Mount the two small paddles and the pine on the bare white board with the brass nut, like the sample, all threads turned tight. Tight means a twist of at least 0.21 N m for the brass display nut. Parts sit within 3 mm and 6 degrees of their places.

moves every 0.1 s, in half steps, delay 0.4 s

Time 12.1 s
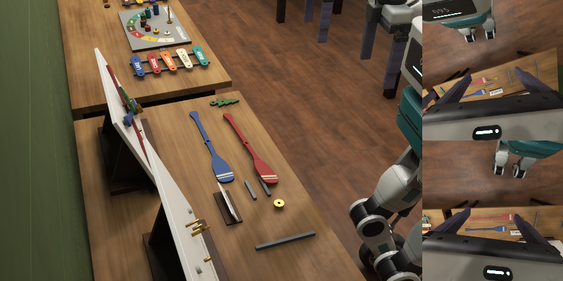C538 R573651571500600500511500401128e622603625 L596645498500600500512500401128e646601447

hold
B501500504
B502500513
B504500526
R499500498 B506500539
B509500550
L501500497 B510501559
R499500498 B511501566
R501500496 L501500497 B512501570
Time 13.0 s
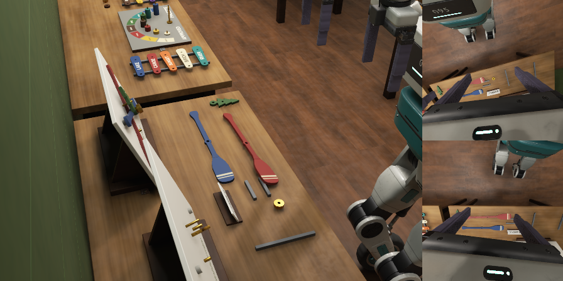C538 R570651562500600499518500402128e614603620 L598645492500600500519500402128e652601445

B512501573
B512501573
B511500570
B511500565
B510501558
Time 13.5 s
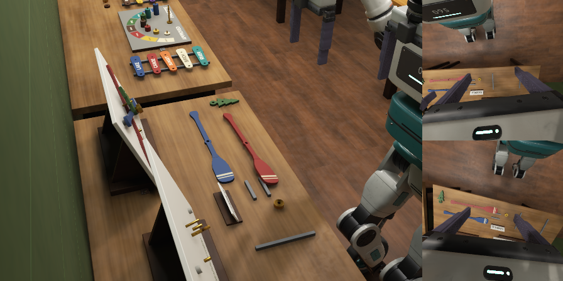C538 R562651532500600500543500410128e590603599 L607645471500600500543500410128e671601439

B508501549
R501500502 L500500500 B506500538
B504500526
B502500513
R499500503 L498500501
